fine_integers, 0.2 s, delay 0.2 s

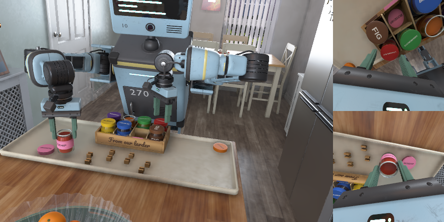R 584 -173 988, 0 0 -100, 40 -92 0, 51. L 382 111 1011, 0 1 -100, -71 -70 0, 63. Base. Camera 1264 258 1409, -91 -14 -39, -18 98 7
58409,-17268,98779,30739,6351,-10,5081,38221,11084,101061,-28951,12051,66,6255,0,0,0

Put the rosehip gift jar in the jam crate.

54348,-10835,103540,30359,8080,34,3969,38268,19535,103129,-28874,12264,43,5881,-6,1,1
